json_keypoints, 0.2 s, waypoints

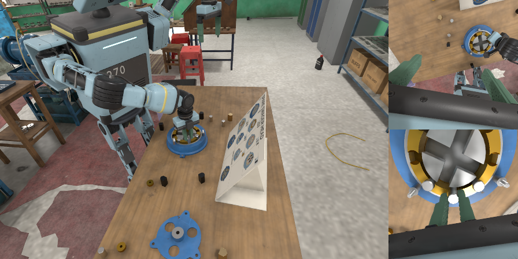R 411 39 76, 2 1 -100, 39 92 1, 19. L 382 265 481, 0 0 -100, 0 -100 0, 110. Base. Camera 971 -531 745, -53 58 -62, 77 63 -6
{"right": {"points": [409.1, 38.0, 196.4, 403.6, 21.3, 76.2, 418.7, 56.9, 76.8]}, "left": {"points": [381.9, 265.7, 600.7, 382.1, 200.4, 480.9, 382.2, 330.4, 480.6]}, "base": [0.0, 0.0, 0.000]}

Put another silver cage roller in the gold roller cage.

{"right": {"points": [409.2, 38.0, 191.4, 407.3, 29.9, 71.3, 415.1, 48.3, 71.6]}, "base": [0.0, -0.2, 0.000]}
